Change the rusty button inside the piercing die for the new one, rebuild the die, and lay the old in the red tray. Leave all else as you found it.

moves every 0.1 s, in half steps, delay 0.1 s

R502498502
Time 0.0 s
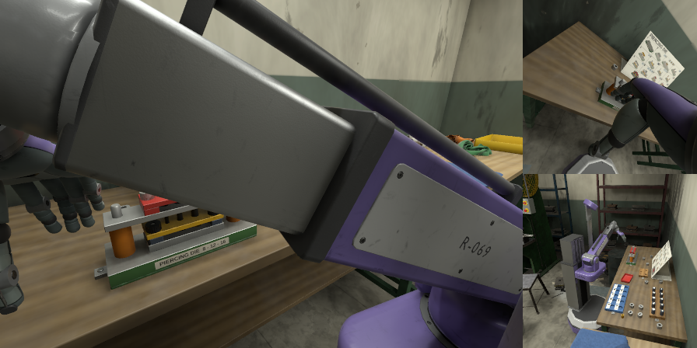C519 R445540301500600500464500593093t515490622i521603619m504605623r487605619l472601598e481501284

B498500496
B491501485
B482503471
B474505456
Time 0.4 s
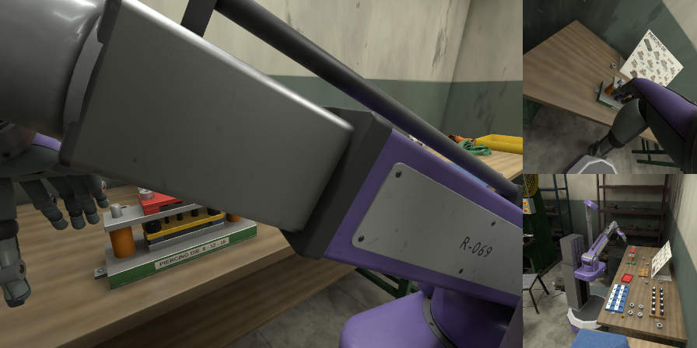C519 R446540304500600500468500595093t515490622i521603619m504605623r487605619l472601598e480501285

B467506444
B463507436
B459509430
B457509427
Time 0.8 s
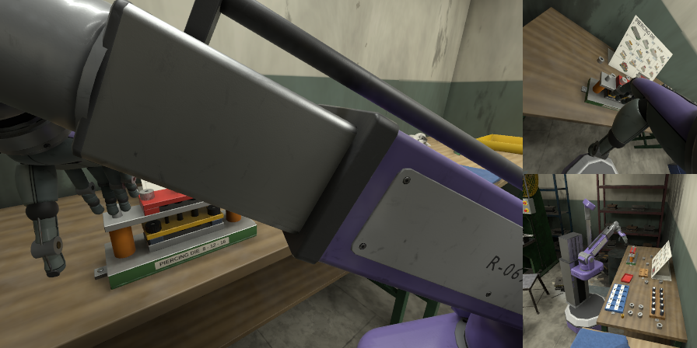C519 R450540314500600500486500599093t515490622i521603619m504605623r487605619l472601598e480501289

B456509425
B459508429
B463508436
B470506448
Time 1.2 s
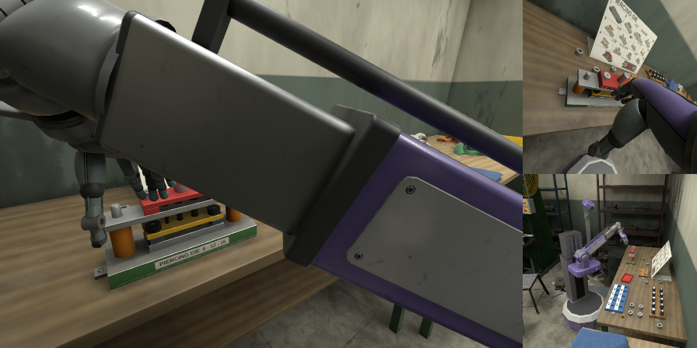C519 R457540325500600500507500600093t515490622i521603619m504605623r487605619l472601598e482501295

B476504459
B484503472
hold
hold
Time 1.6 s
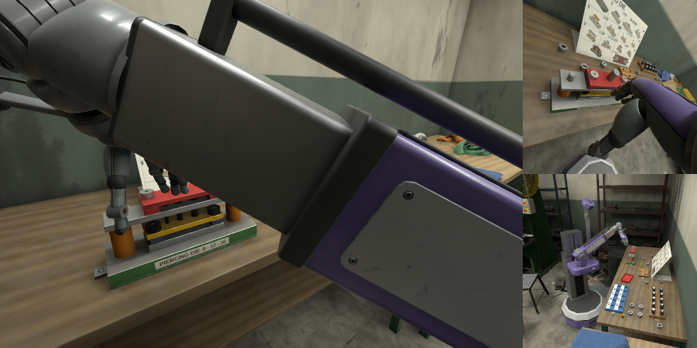C519 R460540329500600500516500599093t515490622i521603619m504605623r487605619l472601598e482501297

hold
hold
hold
hold
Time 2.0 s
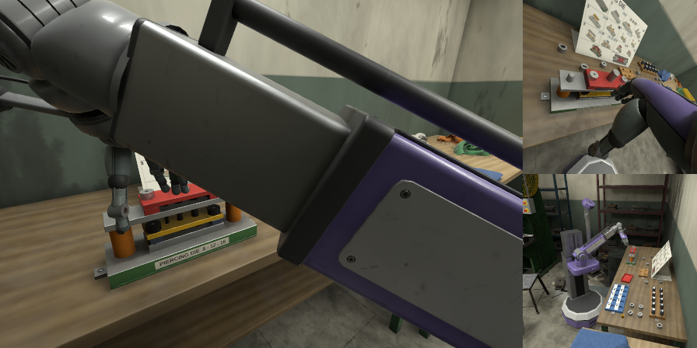C519 R460540329500600500516500599093t515490622i521603619m504605623r487605619l472601598e482501297

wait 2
Ri501500500r500495501l500499500
Rm501500500r500474502l501486506
Ri502500500m502500500r501442487l504458504
Rm502500500r503437465l508440486
Rr504458462l508449469
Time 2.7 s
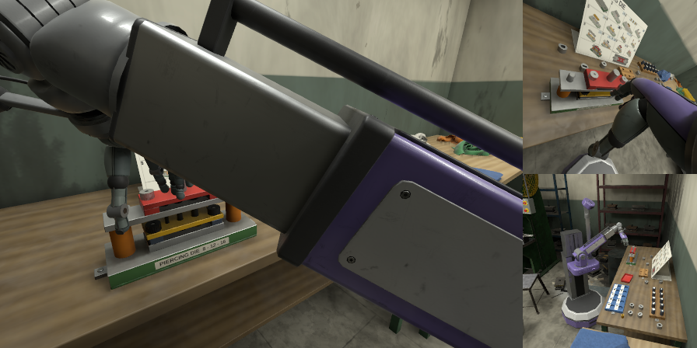C519 R460540329500600500516500599093t515490622i523603619m505605623r487560616l474572605e482501297

Rr503483471
Rl503493485
Rr500499495l502499494
R502486502500498500500t500503500i500498501m500497500r500500497l502499496
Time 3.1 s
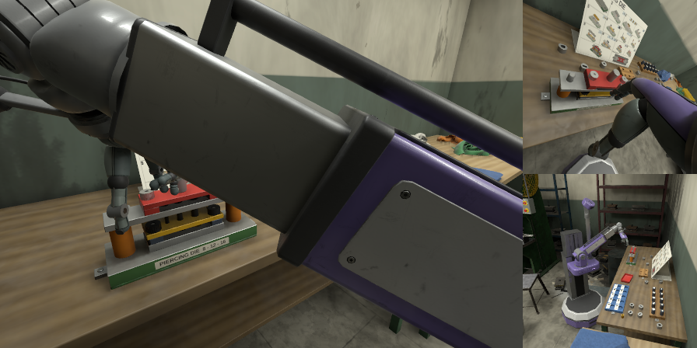C519 R460540329500600500516500599093t515490622i523603619m506605623r491532580l481533575e482501297

R502464509500496500500t500507500i500494502m500493500
R502444521500488500500t500510500i500492503m500491500
R502440539500476500500t500505500i500497501m500495500
R503448556500466500500t500504500i500496501m500495500
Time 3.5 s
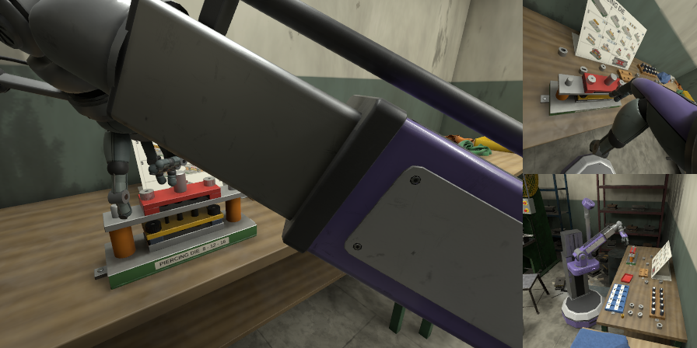C519 R460533332500600500510500599084t515498622i523597621m506597623r491532578l481532571e483493300

R503466564500462500500t500509500i500495501m500495500r500499499l501500499
R503482566500462502500t500501500i500499500m500499500r500499500l501500500
R503492566502460502500t500503500i500499500m500498500
R503496564502460502500t500497500m500501500
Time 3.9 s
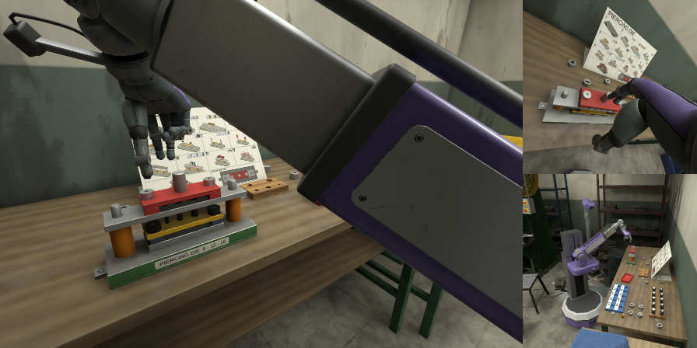C519 R460527344501600499485501599076t515503622i523594622m506594623r491531578l482532571e490489312

R503498564502460500500
R503498564500462500500
R502500562500464502500
R503498554500468502500
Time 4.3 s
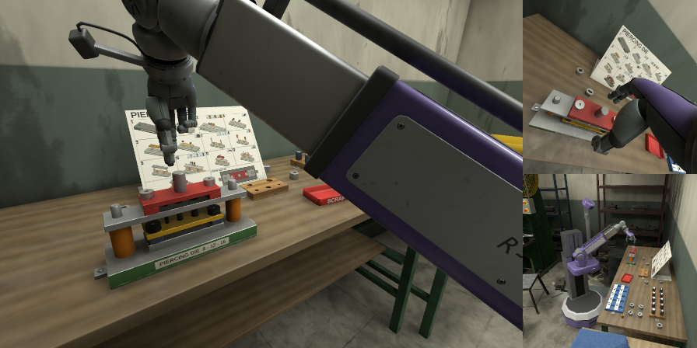C519 R461527357501600500459501591077t515501622i523593622m506594623r491531579l482532571e495489325

R504498542502474502500
R502498529502482500500
hold
hold
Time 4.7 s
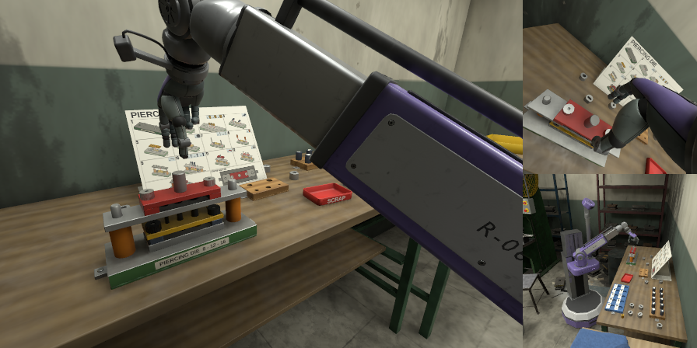C519 R461527364500600500445500584078t515501622i523593622m506594623r491531579l482532571e497489332

hold
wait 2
R504498501
R504498499
hold
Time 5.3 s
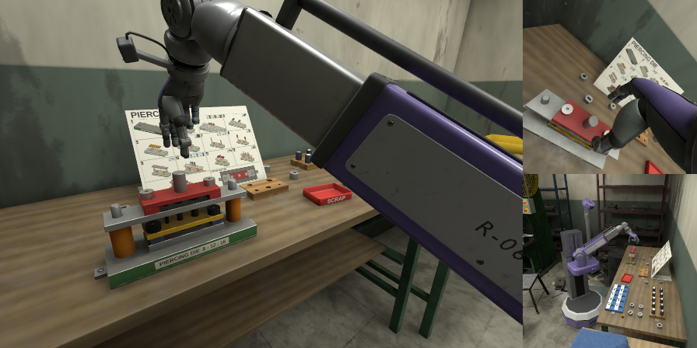C519 R461527364500600500445500584078t515501622i523593622m506594623r491531579l482532571e498489332

hold
R502498500
hold
R502500500t500502500i500497501m500499500
R502520500498500502500t500503500m500497500
R500544500495500503500
R500568500495500503500
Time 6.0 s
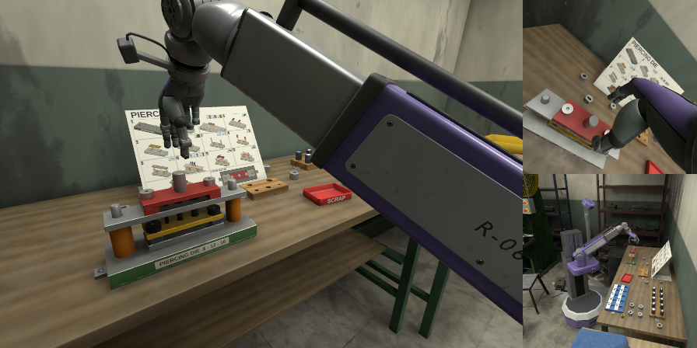C519 R461529364500600499445500584074t515503622i523591623m506592623r491531579l482532571e498493332

R498580498495500503500
R498580498495500505500
R500574498
R502560498
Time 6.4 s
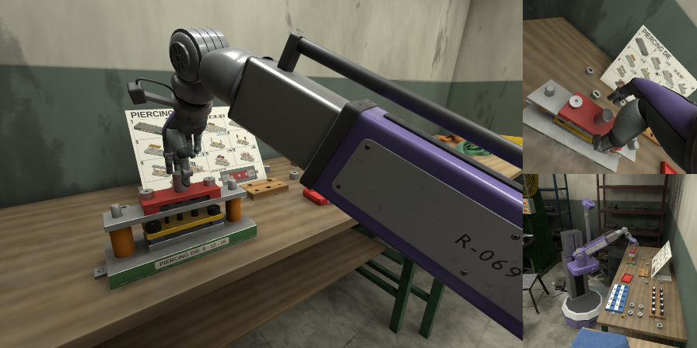C519 R460544364497600496445502584072t515504622i523591623m506591623r491531579l482532571e499506332

R502546500
R500524500
hold
R502500498
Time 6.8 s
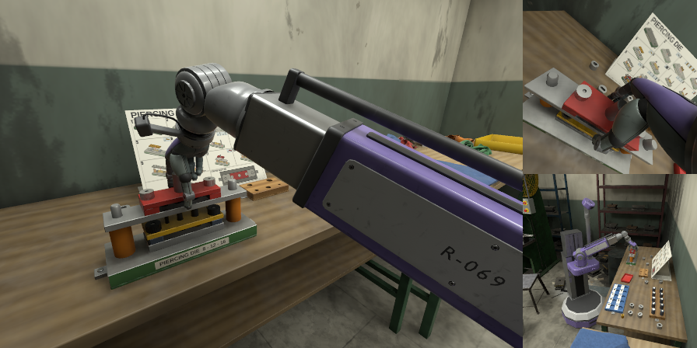C519 R460553364497600496445502584072t515504622i523591623m506591623r491531579l482532571e500511332

hold
hold
Rt500501500i500497500m500497500
Rt500503500i500496500m500495500
Rt500503500i500494500m500495500
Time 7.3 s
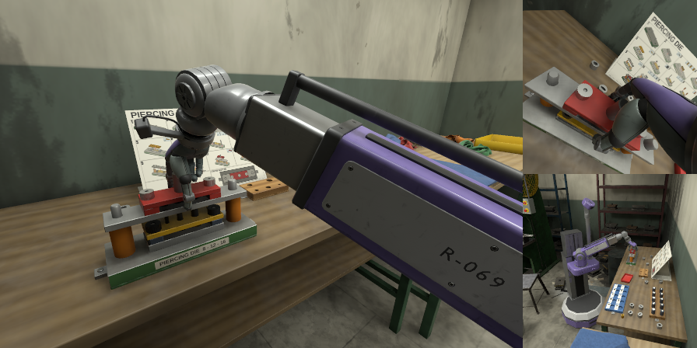C519 R460553364497600496445502584068t515505622i523588623m506589623r491531579l482532571e500511332

Rt500504500i500493500m500495500
R502498500i500493500m500495500
Rt500503500i500493500m500495500
Rt500503500i500499500m500495500
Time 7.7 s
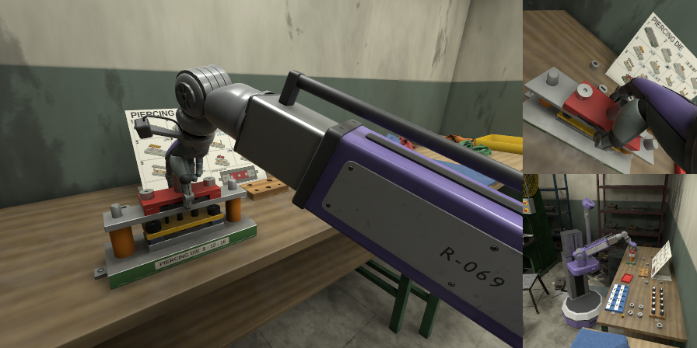C519 R460553364497600496445502584057t515509622i523581623m506582623r491531579l482532571e500511332

Rt500504500m500495500
Rt500504500m500495500
Rt500504500m501500500
Rt500508499i500494500m500495499r500500499l501501499
Rt502532491i499482498m500483495r500499497l501500498
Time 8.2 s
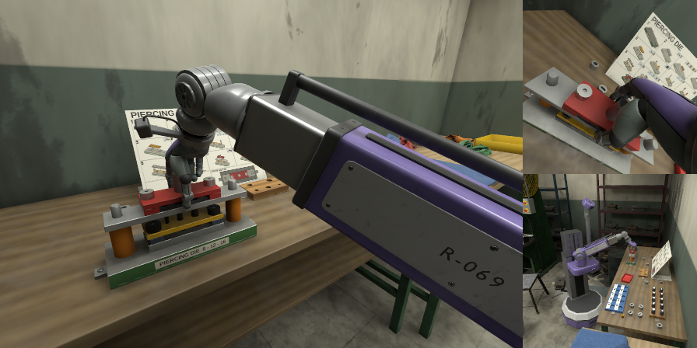C519 R460553364497600496445502584052t515513622i523581623m506580623r491531578l482532571e500511332

Rt505551477i498470494m499471489r500499496l502499496
Rt507556470i497466492m499469487r500499496l502499496
Rt507556469i497465491m499469487r500499496l502499496
Rm498470488r500499496l501499496
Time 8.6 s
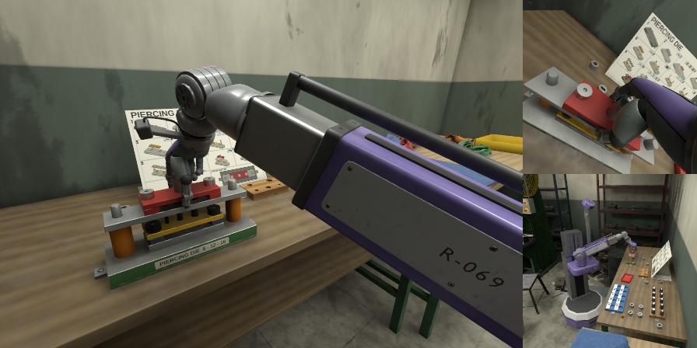C519 R460553364497600496445501584046t516516622i524578623m509576621r492530574l483531566e500512332

Rr500499496l501499496
Rt507556468r500499496l501500496
Rr500499496l501500497
Rt509557467i497466491r500499496l501500497
Rr500499496
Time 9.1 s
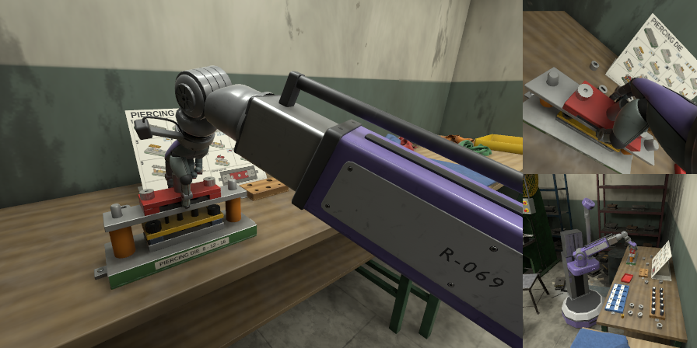C519 R460553364496600496445501583046t514516622i523578623m506576621r492528568l484530559e500512332

hold
Rr500500497l500501499
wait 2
R504490501m500471489r500501497l500501500
R504484501
R502474500
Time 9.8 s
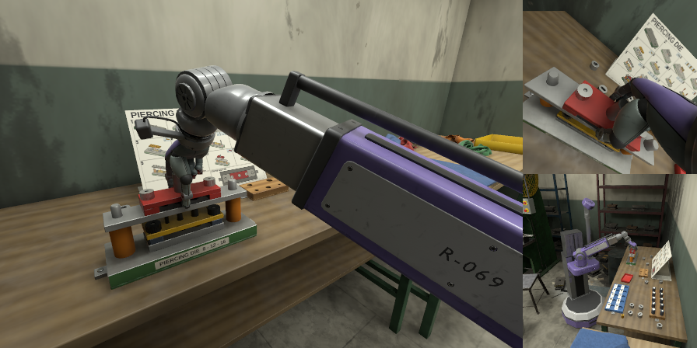C519 R460553364497600496445501583047t516515623i524578623m508576622r492529565l483531557e500511332

R502462498
R502448498m496470487
R502438498
R502418500
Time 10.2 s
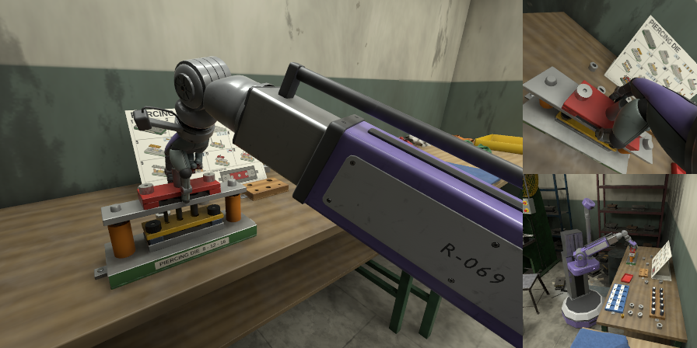C519 R460548364497600496445502584047t515515623i524578623m507576622r492529564l483531557e500507332

R502420500
R502434498
R500454498
R486456499
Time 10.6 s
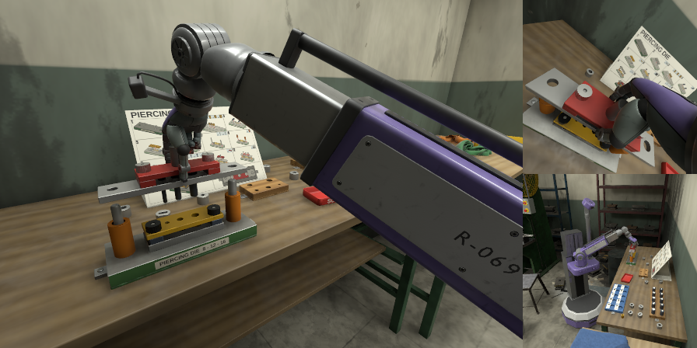C519 R460538364497600496445502584047t515515623i523578623m506576622r492529564l483531557e499499333

R469454502
R449466502
R436486503
R430498504
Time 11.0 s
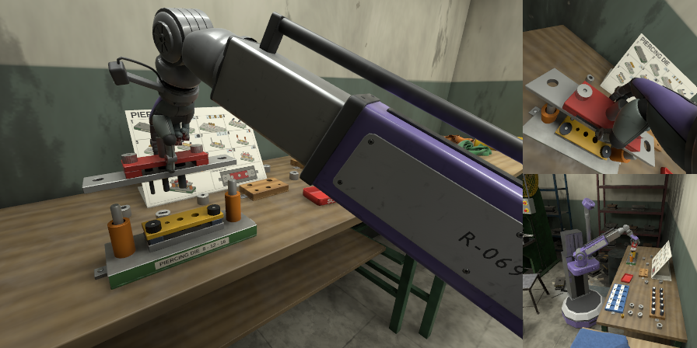C519 R451535365497600496445502584047t515515623i523578623m506576622r492529564l483531557e491496334

R430500504
R432500505
R432500505
R432500505
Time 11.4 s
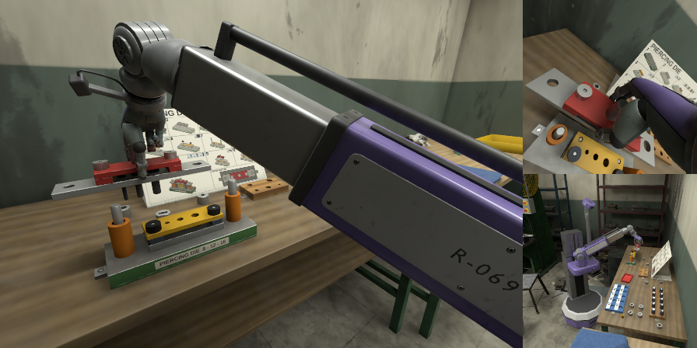C519 R437539366497600496445502584047t515515623i523578623m506576622r492529564l483531557e478498336

R430498502
R432496505
R432496505500500502500
R432498505
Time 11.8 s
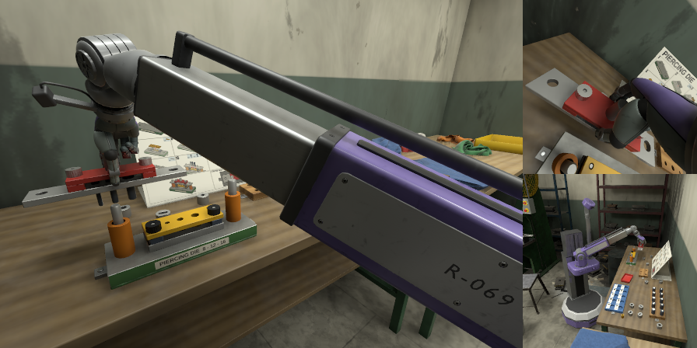C519 R422543367497600496445502584047t515515623i523578623m506576622r492529564l483531557e464501337

R432504505
R436510503
R442518503
R453530501
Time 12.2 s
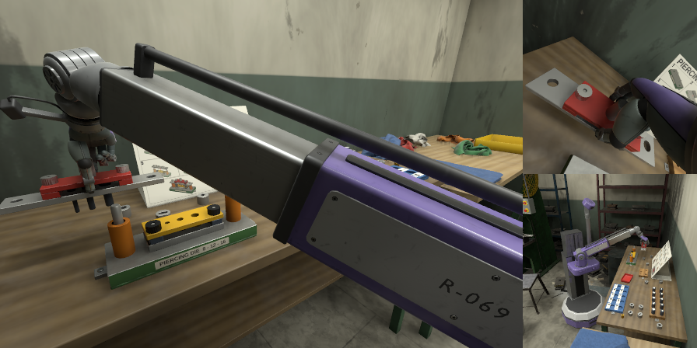C519 R409549368497600495445502584047t515515623i523578623m506576622r492529564l483531557e452505339

R463538501
R480540500
R492532500
R500510500
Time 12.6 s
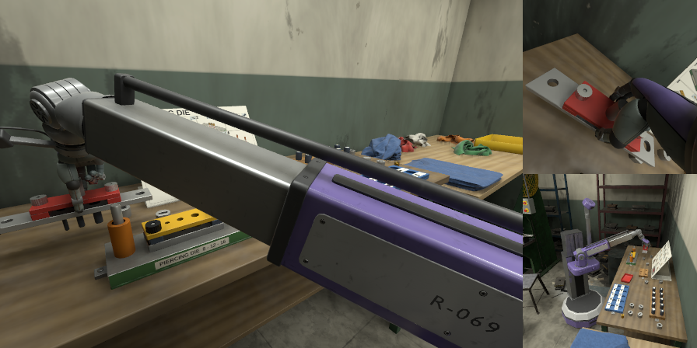C519 R403560369497600495445502584047t515515623i523578623m506576622r492529564l483531557e447515339

hold
hold
hold
hold
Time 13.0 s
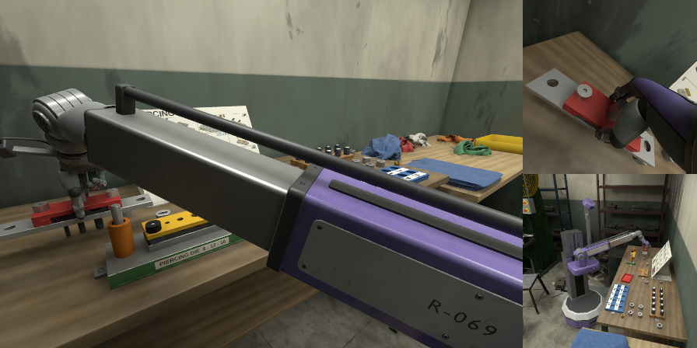C519 R403561369496600495445502584047t515515623i523578623m506576622r492529564l483531557e447516339

R504496499502500502500
R505508497501500504500
R505514497501500504500
R502504498
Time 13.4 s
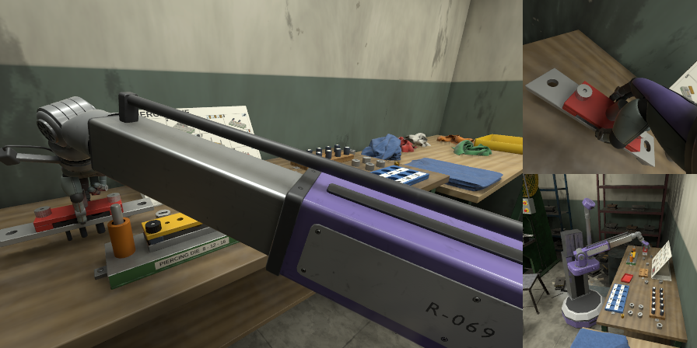C519 R403565369494600496445500584047t515515623i523578623m506576622r492529564l483531557e448520339

R504498499
R504494499
R504488499
hold
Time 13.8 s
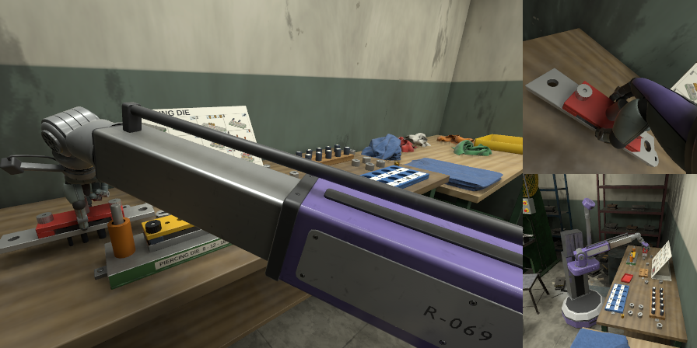C519 R404568369494600496445500583047t515515623i523578623m506576622r492529564l483531557e448522339

hold
R502504498t503534489i499483497m500484495
Rt500499500i500499500m500500501r500500499
Ri500501500m500501500r500500499
R500502500r499500500
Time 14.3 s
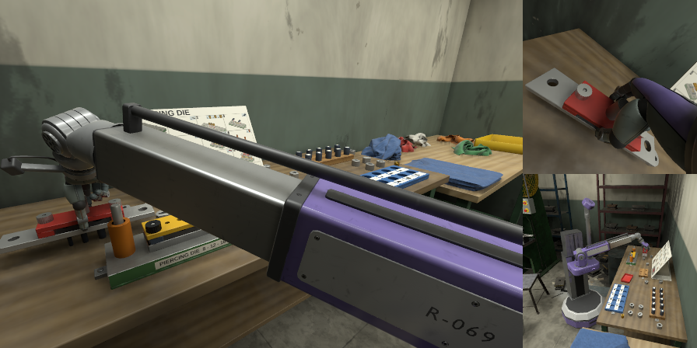C519 R404568369494600497445499584050t515514623i524580623m507578623r492529564l483531557e448523339

Rt500500499m500500499r499500500
Rt500500499i500501500r500500499
Rt500496499i500504500m500504500r501500500l500500501
Rt500493500i500509500m499509501r500500505l499501504
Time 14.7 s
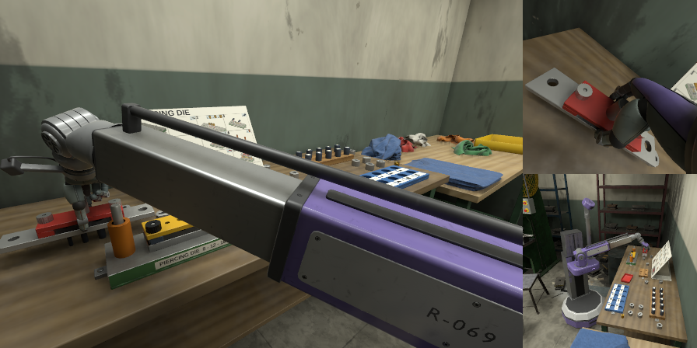C519 R403568369494600496445500584053t515512622i524582623m507579622r492529565l483531557e448523339

Rt500492500i500510500m499514501r499501510l500500506
Rt500494500i500510499m500513500l500500509
Rt500496500i500507499r499502507l500501507
Ri500503499m500502500r500502504l500501506
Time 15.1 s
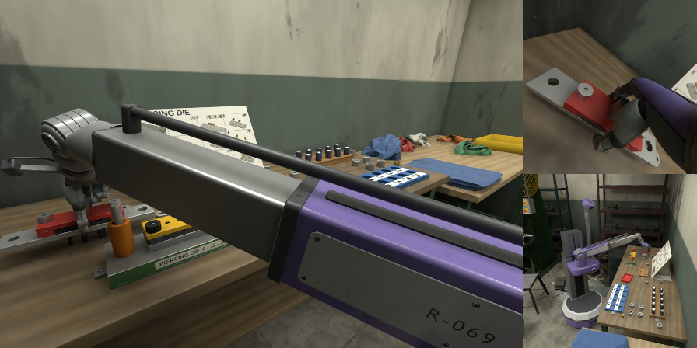C519 R403568368494600496445500584075t515503622i524594622m506594623r491530574l482531565e448523339

Rm500499500l500500504
Ri500499500m500498500l500500502
R502486500i500498501m500498500r500500501l500500502
R502466500t500501500i500497501
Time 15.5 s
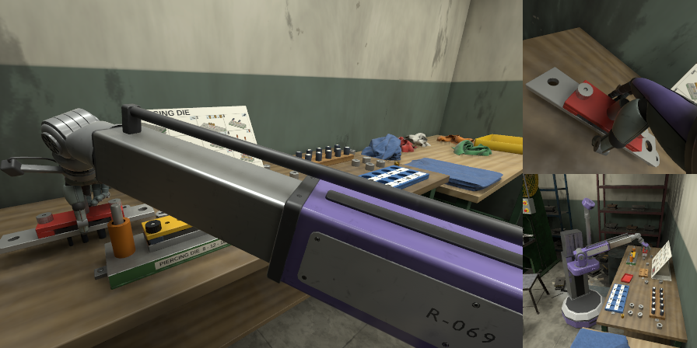C519 R403568369494600496445500584077t515502622i524595621m506594623r492531578l482532569e448523339

R508444502
R517432506500504500500
R544438515500510498500
R574458527500518498500
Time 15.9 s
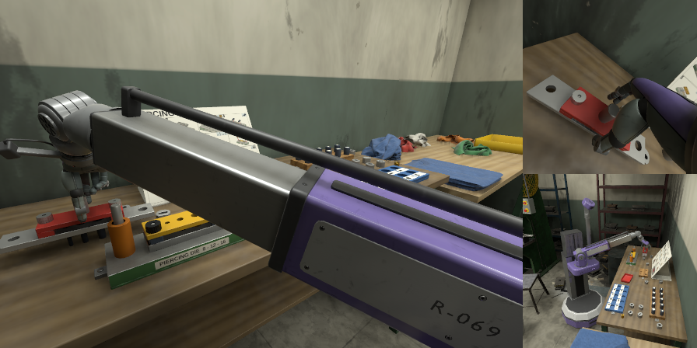C519 R405558369494600496446500584075t515503622i524592622m506593623r492531579l482532570e450513339

R600478532500524498500
R612488531500528498500
R614490521501532496500
R612488502501534494500
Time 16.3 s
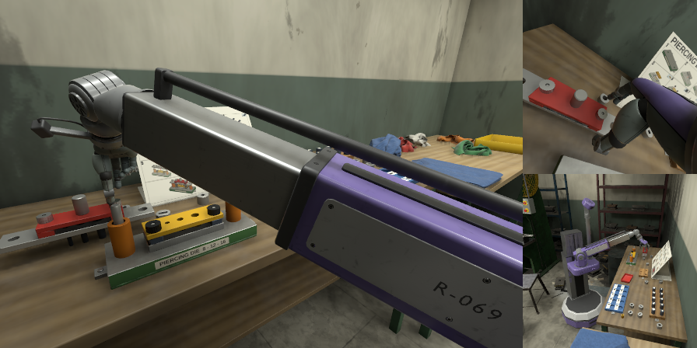C519 R424554375495600498461500592075t515503622i524592622m506593623r492531579l482532570e465511341

R605486474501538494500
R597488446501538494500
R579488422501538496500
R560490404501534496500
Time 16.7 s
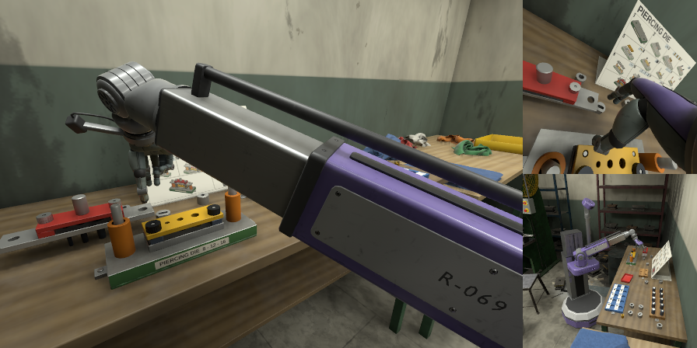C519 R444552369497600499484500599075t515503622i524592622m506593623r492531579l482532570e476509330

R543490397499530494500
R532492394499528494500
R523492405499524496500
R518494422498518498500
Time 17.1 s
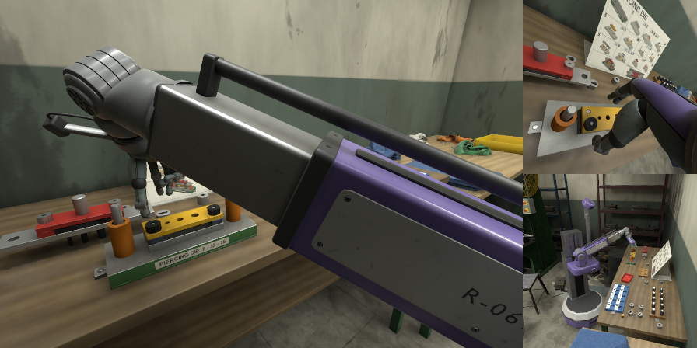C519 R452550350499600500505500600075t515503622i524592622m506593623r492531579l482532570e477509312

R512496451498510498500
R505498476
R501498494
hold
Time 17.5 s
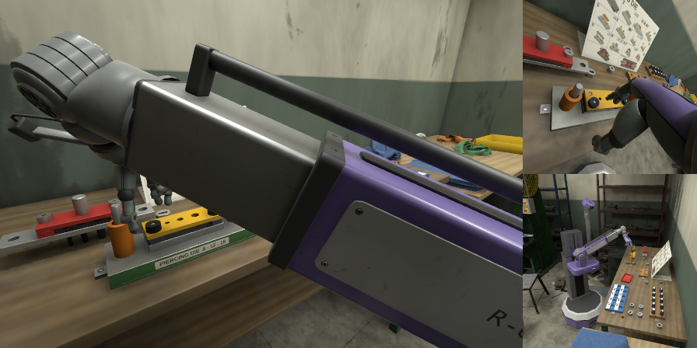C519 R454549341500600500511500599075t515503622i524592622m506593623r492531579l482532570e477508307

R502498500500500500500
hold
Rt500499500i499502499m500495500
Rt500495500i496506498m499483498
Rt500491500i494509497m499457482
Rt500489500i493509497m500452468
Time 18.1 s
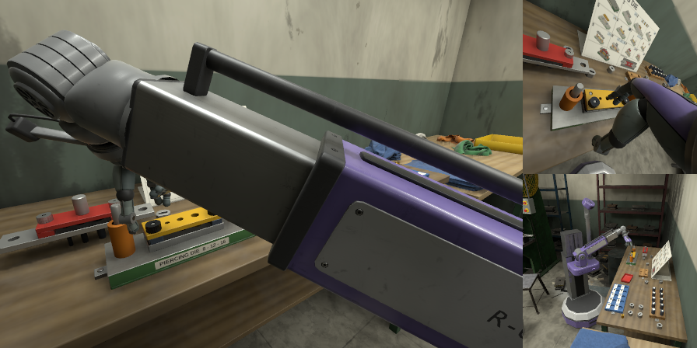C519 R454549341500600500511500599073t515500622i521596621m505580622r492531579l482532570e477508307

Rm501466470
Rm501488486
Rm501496492
hold
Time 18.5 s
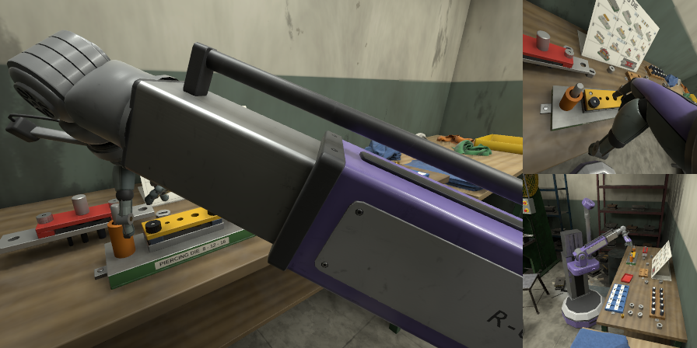C519 R454549341500600500511500599066t515490622i515603619m506538592r492531579l482532570e477508307

R502502500m500498496
R502516500
R502532498
R502546498
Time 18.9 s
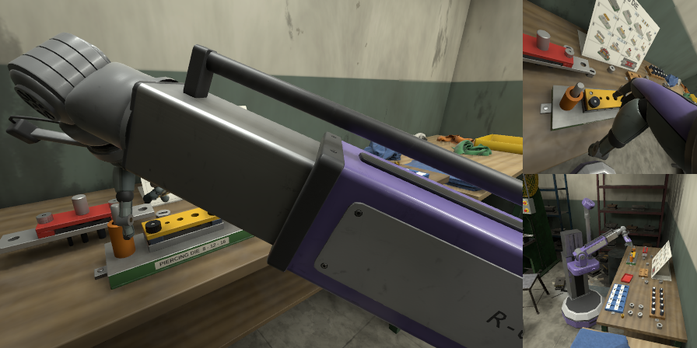C519 R454551341500600500511500599065t515490622i515603618m506536587r492531579l482532570e477511307

R502548498
R502544500
R502536500
R502520500
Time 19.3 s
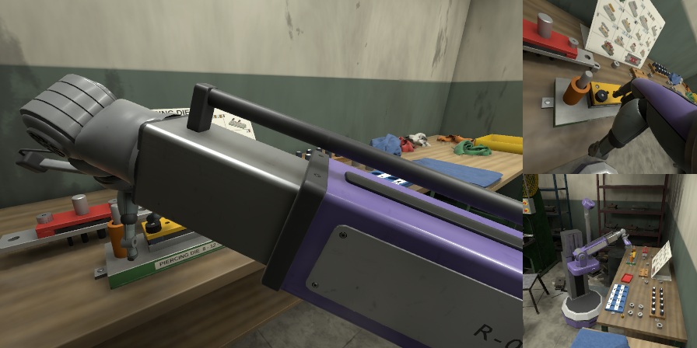C519 R454561341500600500511500599065t515490622i515603618m506536587r492531579l482532570e478519306

hold
R502498500
hold
hold
R480500508
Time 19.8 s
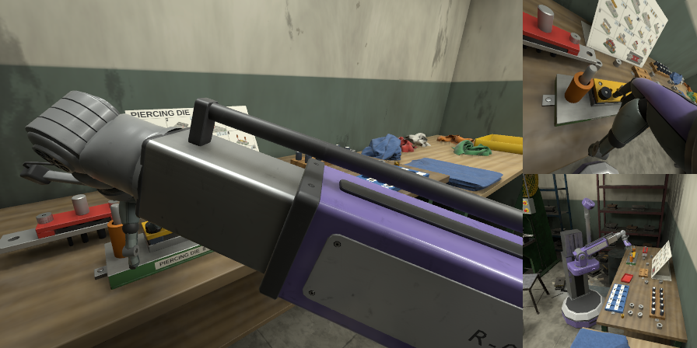C519 R454563341500600500511500599065t515490622i515603618m506536587r492531579l482532570e478519306

R457500512
R445500497
R454498474
R479500453i503495502
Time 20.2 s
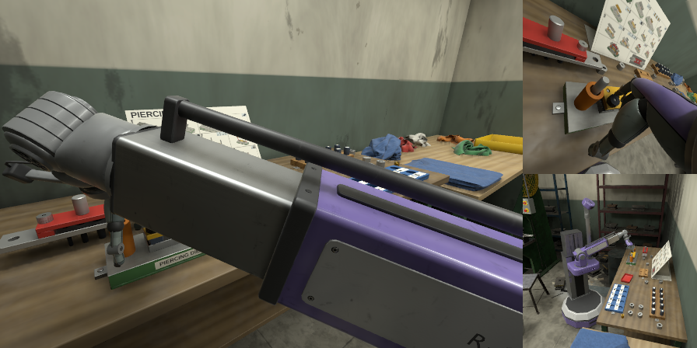C519 R445563341500600500512500599068t515490622i515610616m506536587r492531579l482532570e469519306

R509500445i501491504
R541498461i499489504
R558498487i497489504
R552502523i493492502
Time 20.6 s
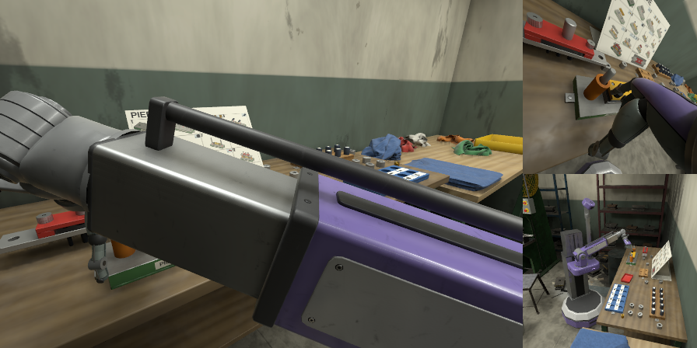C519 R449562334500600501510499599063t515490622i519601620m506536587r492531579l482532570e474519300

R528500544i496501499
R492498549i498504498
R466498538i499506498
R451500508i501506499
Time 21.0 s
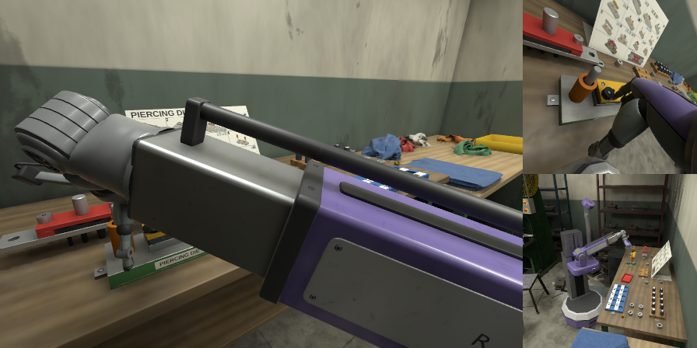C519 R450562342500600500512500599065t515490622i512603618m506536587r492531579l482532570e474519307

R451500478i504502500
R477500452i505497502
R507500444i503492504
R541498459i500491504
